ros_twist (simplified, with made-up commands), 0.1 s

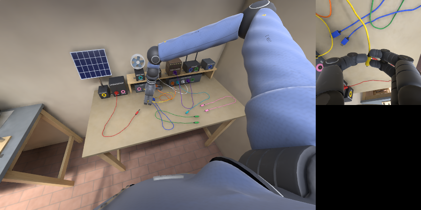R 689 -95 958, 1 18 -98, -95 32 5, 4, tips 0 -14 159, 15 12 159, -15 14 161. Base. Head -15 49. Camera 133 -26 1562, 63 -17 -76, -26 -97 0

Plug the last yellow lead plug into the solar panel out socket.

twist: {linear: {x: 0.060, y: 0.276, z: 0.005}, angular: {x: 0.01, y: -0.03, z: -0.89}}
gripper: {position: 0.000}
thumb: {thumb_x: 0.000, thumb_y: 0.012, thumb_z: -0.012}
index: {index_x: 0.000, index_y: -0.012, index_z: -0.009}
middle: {middle_x: 0.000, middle_y: 0.000, middle_z: 0.000}
cmd_vel: {linear: {x: 0.000, y: 0.000}, angular: {z: 0.00}}
head: {pan: 0.00, tilt: 0.00}
